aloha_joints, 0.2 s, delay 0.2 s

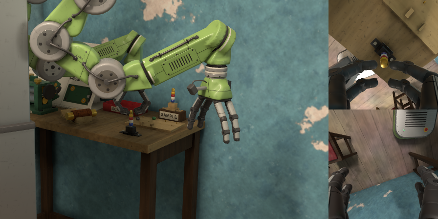R joints 33 -42 85 74 106 164 -17, 347 -370 981, 0 0 -100, 0 100 0, 126, tips 18 -74 147, 18 74 147, -18 74 147, -18 -74 147. L joints -8 -31 70 68 127 138 -70, 427 147 899, -1 0 -100, 90 -43 -1, 19, tips 18 17 131, 18 -18 131, -18 -17 130, -18 17 130. Torso joints 758. Base. Camera -628 -1428 1395, 59 77 -24, 80 -60 3
[-0.145, -0.535, 1.227, 1.186, 2.225, 2.409, -1.216, 0.15, 0.018, 0.017, 0.131, 0.018, -0.018, 0.131, -0.018, -0.017, 0.130, -0.018, 0.017, 0.130, 0.575, -0.725, 1.487, 1.299, 1.843, 2.864, -0.302, 1.00, 0.018, -0.074, 0.147, 0.018, 0.074, 0.147, -0.018, 0.074, 0.147, -0.018, -0.074, 0.147, 0.758, 0.000, 0.000, 0.000]

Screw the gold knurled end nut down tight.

[-0.138, -0.378, 1.029, 1.284, 2.145, 2.511, -0.353, 0.15, 0.018, 0.017, 0.131, 0.018, -0.017, 0.131, -0.018, -0.017, 0.130, -0.018, 0.017, 0.130, 0.575, -0.726, 1.488, 1.300, 1.843, 2.864, -0.303, 1.00, 0.018, -0.074, 0.147, 0.018, 0.074, 0.147, -0.018, 0.074, 0.147, -0.018, -0.074, 0.147, 0.758, 0.000, 0.000, 0.000]
